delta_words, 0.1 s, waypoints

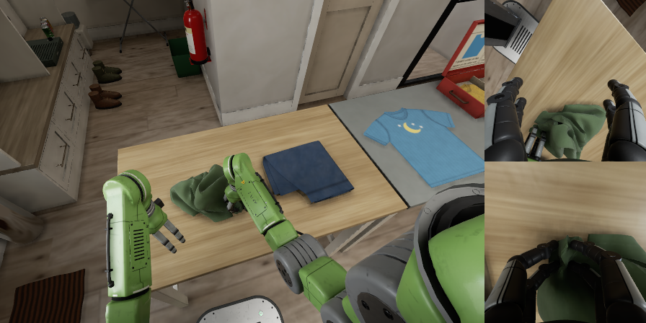R -14 815 393, -1 100 1, -91 0 -41, 16, tips 19 -17 146, 18 15 145, -18 11 144, -18 -16 146. L -252 699 249, 0 100 0, -81 0 59, 126, tips 18 74 147, 18 -74 147, -18 -74 147, -18 74 147. Base. Camera 1650, 0 81 59, 100 0 0

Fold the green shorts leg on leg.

R down 3 near 1 tipaway 0 open 9t500496500i500506502m500510503r500495501 L right 0 B500500500
